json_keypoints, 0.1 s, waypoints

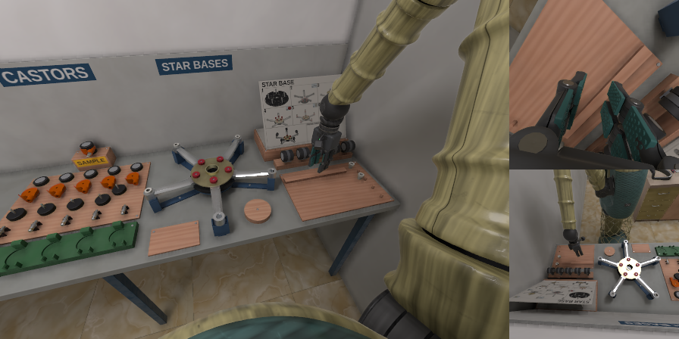R 579 -503 120, 0 0 -100, 97 24 0, 32. Base. Head -24 42. Camera 127 -34 625, 68 -30 -66, -40 -91 0
{"arm": {"points": [579.5, -503.5, 240.1, 554.0, -509.2, 120.1, 604.9, -496.7, 120.1]}, "base": [0.0, 0.0, 0.000], "head": [-0.417, 0.725]}

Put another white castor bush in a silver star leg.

{"arm": {"points": [573.0, -532.6, 238.1, 547.5, -537.9, 118.1, 599.0, -528.1, 118.1]}, "base": [-0.1, 0.1, 0.000], "head": [-0.415, 0.725]}
